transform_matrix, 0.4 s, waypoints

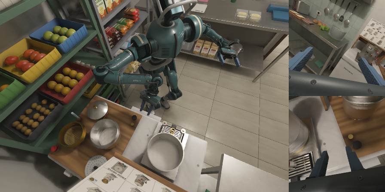R 398 -377 146, 30 -56 -77, -88 -48 1, 42. L 403 286 207, 86 -51 -7, -48 -84 25, 110. Base. Camera 716 -508 863, -49 21 -84, 48 88 -6
right matrix: 0.374 -0.878 0.297 0.398 -0.676 -0.478 -0.561 -0.377 0.635 0.009 -0.772 0.146; gripper: 0.042
left matrix: 0.186 -0.477 0.859 0.403 0.184 -0.842 -0.508 0.286 0.965 0.253 -0.069 0.207; gripper: 0.110
base: 0.000 0.000 0.000

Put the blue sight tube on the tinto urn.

right matrix: 0.311 -0.920 0.239 0.312 -0.703 -0.392 -0.594 -0.506 0.640 0.016 -0.768 0.168
left matrix: 0.186 -0.477 0.859 0.403 0.183 -0.842 -0.507 0.286 0.965 0.252 -0.070 0.207
